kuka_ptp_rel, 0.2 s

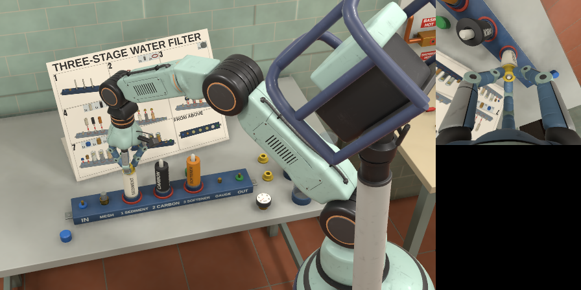R joints 14 41 71 2 61 -65, 585 -144 156, 0 0 -100, 63 77 0, 17, tips 0 -15 146, 15 9 146, -14 9 146. Torso joints 290. Base. Camera -3 930 1266, 23 -72 -65, -95 -30 1

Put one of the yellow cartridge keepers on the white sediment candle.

PTP_REL {A1 0.00, A2 0.04, A3 -0.06, A4 0.00, A5 0.03, A6 0.00}
GRIP(18.6)
SET_thumb({thumb_x 0.0, thumb_y -8.1, thumb_z 3.0})
SET_index({index_x 10.0, index_y 6.1, index_z 4.0})
SET_middle({middle_x -10.2, middle_y 5.2, middle_z 4.1})
